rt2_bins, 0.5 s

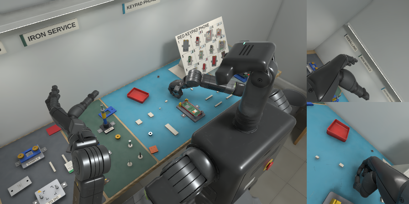R 527 -246 807, 0 0 -100, 100 3 0, 0, tips 18 36 107, 19 56 108, 6 43 74, -10 40 66, -21 39 59. L 360 340 1299, 70 -71 7, -72 -70 0, 96, tips 15 12 123, 21 -106 124, 4 -106 125, -13 -107 122, -28 -104 102. Base. Camera -148 469 1743, 54 -45 -71, -63 -78 1

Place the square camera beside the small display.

0 128 128 145 128 128 128 255 129 131 126 128 126 127 128 128 124 128 128 124 128 128 124 128 128 128 128 128 128 0 128 128 128 128 128 128 128 128 128 128 128 128 128 128 128 128 128 128
